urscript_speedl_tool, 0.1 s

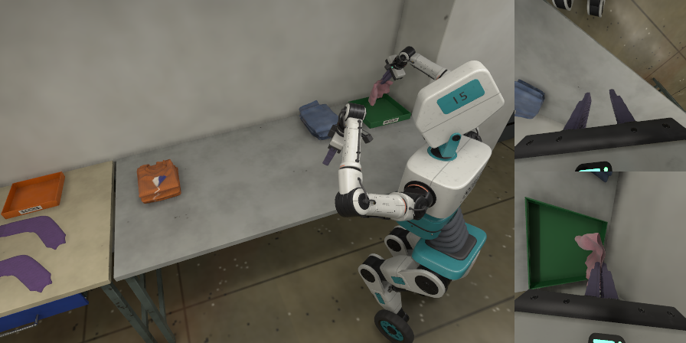R 667 927 1744, -17 83 53, -26 -56 79, 3. L 222 835 980, -21 94 27, -48 14 -87, 45. Base. Camera 1936, -5 67 74, 100 8 0

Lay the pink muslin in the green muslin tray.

speedl(in_tool([0.002, 0.009, 0.012, 0.00, 0.00, 0.00]), a=5) # right
rq_move(255) # right
speedl(in_tool([0.000, 0.000, 0.000, 0.00, 0.00, 0.00]), a=5) # left
rq_move(165) # left
set_base([0.000, 0.000, 0.00])
